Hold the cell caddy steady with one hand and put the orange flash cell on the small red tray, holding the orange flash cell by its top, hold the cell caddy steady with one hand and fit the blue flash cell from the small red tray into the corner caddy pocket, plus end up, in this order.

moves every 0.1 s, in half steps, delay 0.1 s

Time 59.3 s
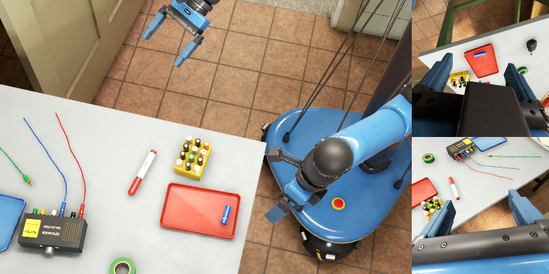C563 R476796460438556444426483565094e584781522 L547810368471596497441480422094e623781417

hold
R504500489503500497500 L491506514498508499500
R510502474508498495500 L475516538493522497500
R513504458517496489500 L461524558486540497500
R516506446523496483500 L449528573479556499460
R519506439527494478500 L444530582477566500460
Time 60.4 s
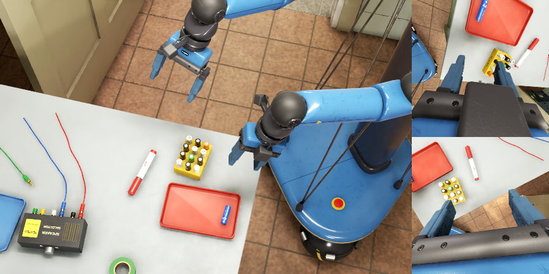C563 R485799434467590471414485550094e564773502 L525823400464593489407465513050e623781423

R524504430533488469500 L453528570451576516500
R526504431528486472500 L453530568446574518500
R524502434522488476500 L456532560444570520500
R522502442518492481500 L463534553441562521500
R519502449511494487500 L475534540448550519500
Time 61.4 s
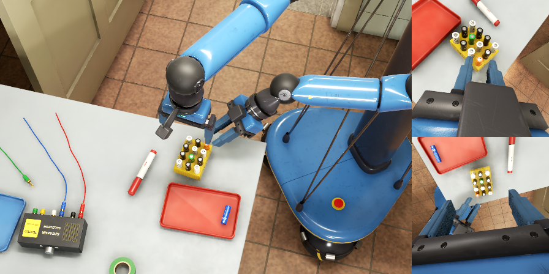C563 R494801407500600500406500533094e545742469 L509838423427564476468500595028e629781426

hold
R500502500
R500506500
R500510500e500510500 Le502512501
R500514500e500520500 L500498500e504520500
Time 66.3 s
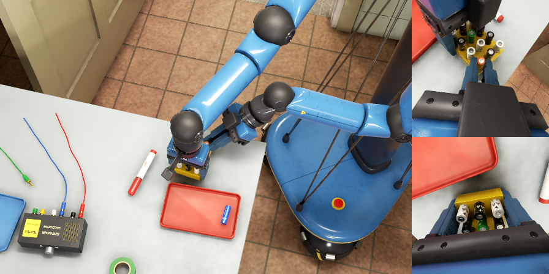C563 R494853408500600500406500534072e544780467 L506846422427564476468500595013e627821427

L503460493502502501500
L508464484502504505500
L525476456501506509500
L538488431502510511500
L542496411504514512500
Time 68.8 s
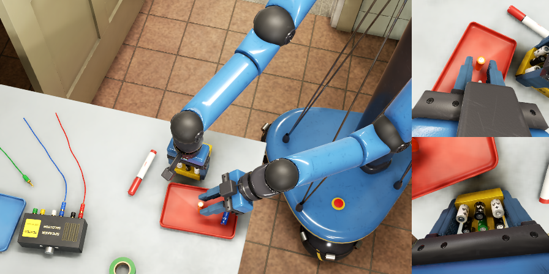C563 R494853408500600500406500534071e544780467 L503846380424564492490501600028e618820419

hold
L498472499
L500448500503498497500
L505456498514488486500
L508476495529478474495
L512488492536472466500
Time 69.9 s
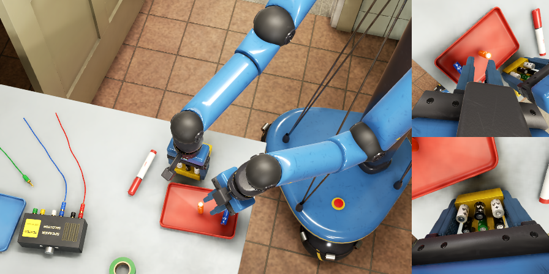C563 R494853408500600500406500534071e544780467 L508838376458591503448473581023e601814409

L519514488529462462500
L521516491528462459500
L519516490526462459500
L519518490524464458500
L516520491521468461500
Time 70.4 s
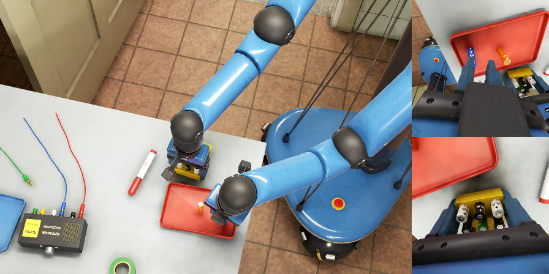C563 R494853408500600500406500534071e544780467 L514842373491598520414482549023e588805401

L511520493516472468500
L506520496511478476500
L505518498509486482500
L503510499505494491500
L498502499501498498500
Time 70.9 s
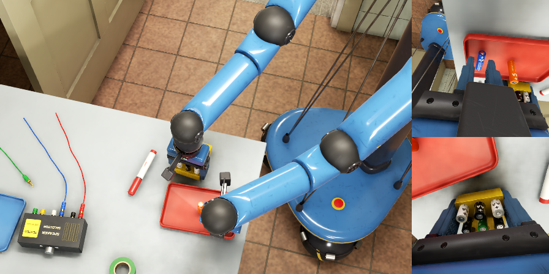C563 R494853408500600500406500534071e544780467 L517847372510594533404500528023e580797394

hold
L500500500
L500502500
L500512500
L497524501
L497526501
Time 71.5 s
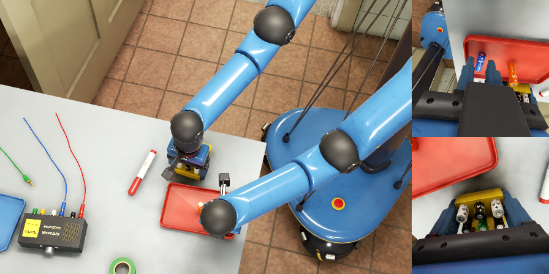C563 R494853407500600500406500534071e544780467 L517848372510594533404501528023e579796394

L500520500
L500512500
hold
hold
L500500500500500500477
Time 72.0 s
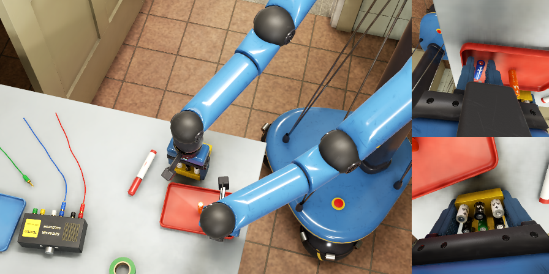C563 R494853407500600500406500534071e544780467 L516853372510594533404500528023e579796394

hold
hold
hold
hold
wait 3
L498480499495500507500
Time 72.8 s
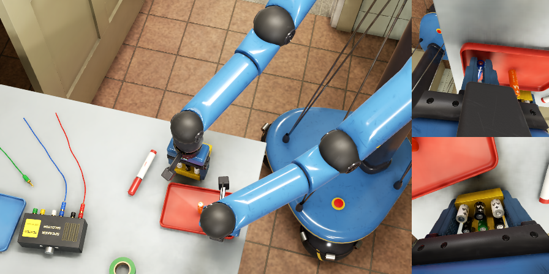C563 R494853407500600500406500534071e544780467 L517853372510594533404500528013e579796394

L499460502492504516500
L505462508483508528500
L510474514475510538500
L513478522469514544500
L515476529463516548500
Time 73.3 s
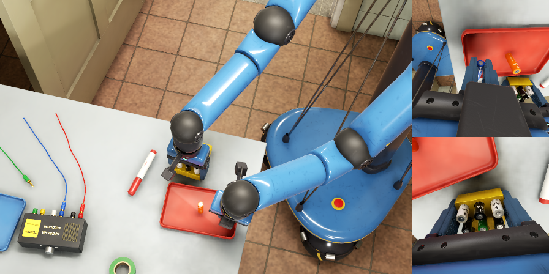C563 R494853407500600500406500534071e544780467 L518845374487598517408482535013e590806401

L515476535458516549500
L515476540453516546500
L510478548449516541500
L503480555446514537500
L497482561444510535500
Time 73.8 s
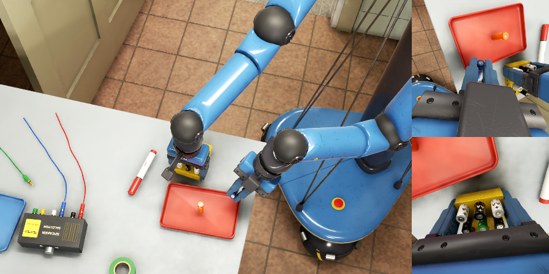C563 R494853407500600500406500534071e544779467 L521838386448583481427468560013e618820420

L490484567444510530500
L479486573442508525500
L468488580443506521500
L458494585447504517500
L450496584455500513500
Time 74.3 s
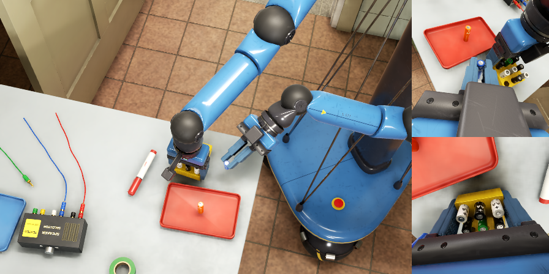C563 R494853407500600500406500534071e544779467 L516834406429549449438490577013e636821426

L449500573469500510500
L453506557
L468512533
L487514512
L497512503
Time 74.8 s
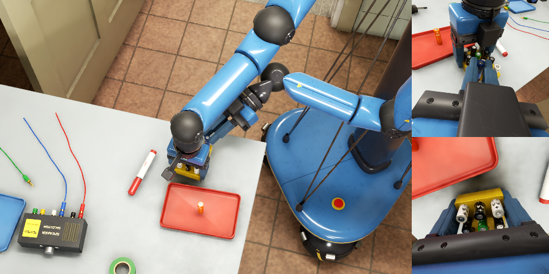C563 R494853407500600500406500534071e544780467 L505836421427534441438501578013e623821429

hold
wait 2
L501502498
hold
L501504498
L501508498
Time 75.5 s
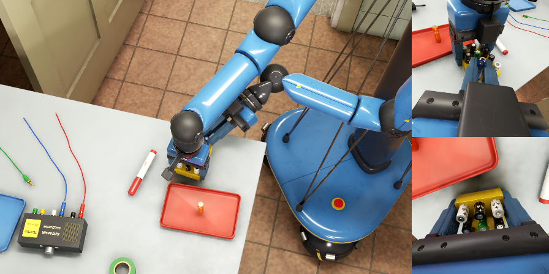C563 R494853407500600500406500534071e544780467 L505837421427534441438501578013e623821429

L501512498
L500512500
R500500500 L500500500500500500500
hold
hold
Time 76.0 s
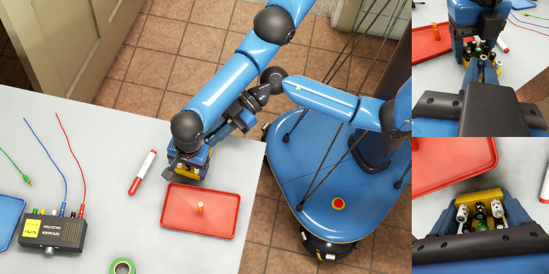C563 R494853407500600500406500534071e544780467 L505839421426534441438501578013e624821429

hold
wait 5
L502502501
L502506501
L500510500
L500510500
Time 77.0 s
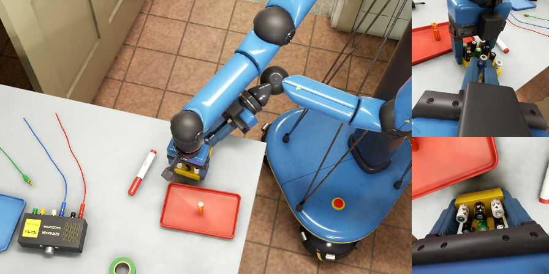C563 R494853407500600500406500534071e544780467 L505839421426534442438501579013e624821429

L500508500
L502508501
L502508501
L500510500
L500510500
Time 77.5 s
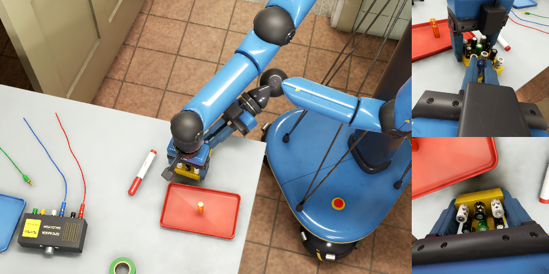C563 R494853407500600500406500534071e544780467 L505842421426534442438501579013e624821429

L500508500
L502508501
L502508501
L500506500
hold
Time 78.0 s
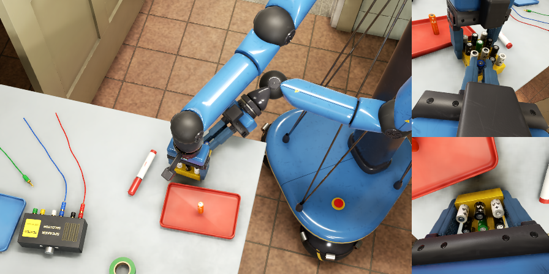C563 R494853407500600500406500534071e544780467 L505844421426534441438501578013e624821429

hold
L500502500501500498510
L500502500501500498508
hold
hold
R500500500500500500523 L503496503
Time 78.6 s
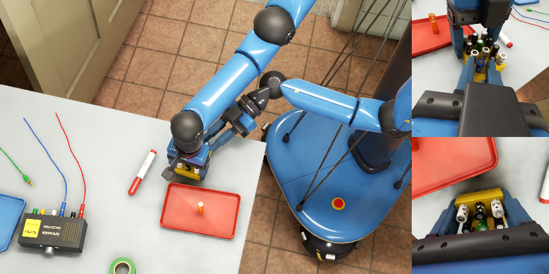C563 R494853407500600500406500534071e544780467 L505845421427534442438501578021e623821429

L512480509
L520460514
L533446510
L543440499501500498519
L550448474513500488500
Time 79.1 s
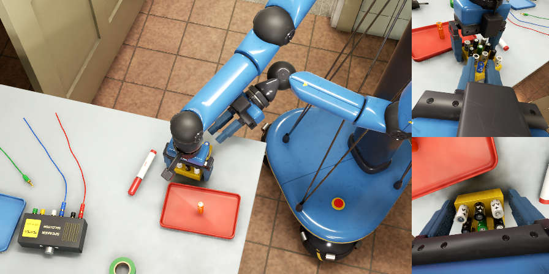C563 R494854408500600500406500534094e544780467 L511835423427535442438501579021e627821428

L552460451525502479500
L548472445529504474500
R500494500 L542478451529504474500
R498474499 L533480463522504481500
R499452502499500502500 L525484473516502487500
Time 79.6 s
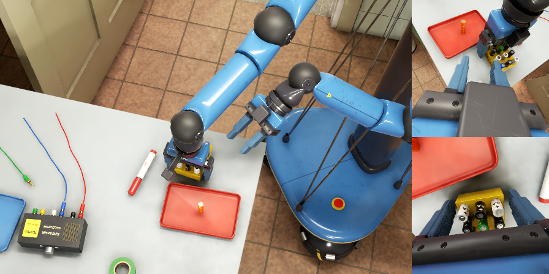C563 R494852407500600500406500534094e544780468 L524826411434561455441495580040e635821426

R500436506494500504500 L514492486
R503430514490500509500
R503446531484500513500
R505468544481500516500 L500498500500500500500
R506478551479500518500
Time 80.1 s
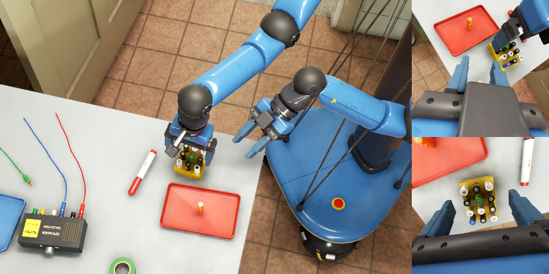C563 R494836412492599490406495534094e549792475 L526825409437566459441493580040e634821426

R506480560479500518500
R506482569481500516500
R507484562484500513500
R505486549490500509500
R504492529496500505500
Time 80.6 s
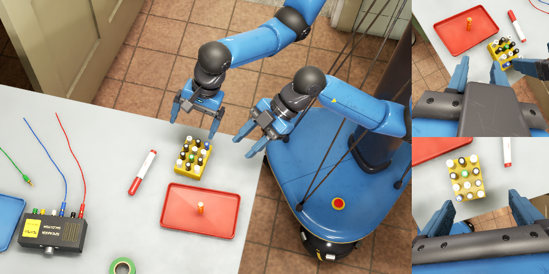C563 R496831428477593473407488536094e560809493 L526824409437566459441493580040e634821426

hold
hold
hold
hold
hold
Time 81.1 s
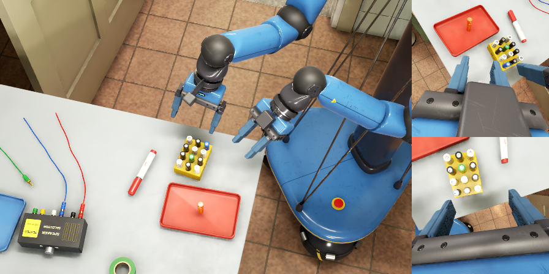C563 R496830430476593472408487536094e562811496 L526824409437566459441493580040e634821426

hold
hold
hold
hold
hold
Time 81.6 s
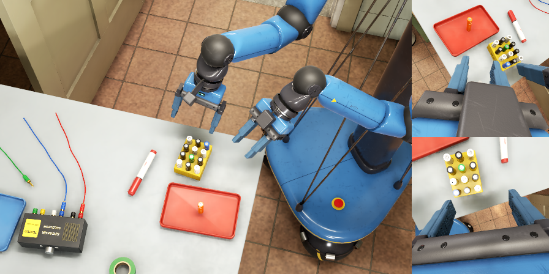C563 R496830430476593472408487536094e562811496 L526824409437566459441493580040e634821426

hold
hold
hold
hold
hold
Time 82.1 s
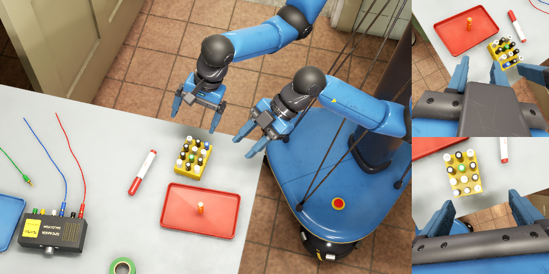C563 R496830431476593472408487536094e562811496 L526824409437566459441493580040e634821426

done
